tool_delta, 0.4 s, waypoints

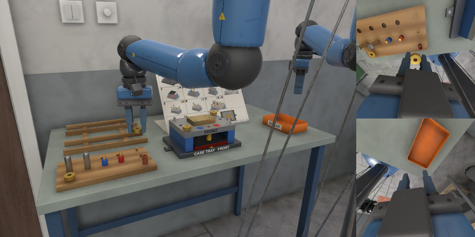R 478 200 958, 0 100 0, 49 0 87, 37. L -124 250 675, -1 100 0, 100 1 6, 28. Base. Camera 384, 0 31 95, 100 1 0

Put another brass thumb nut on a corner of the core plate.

R500500500 L540587498500500449490 B500500500
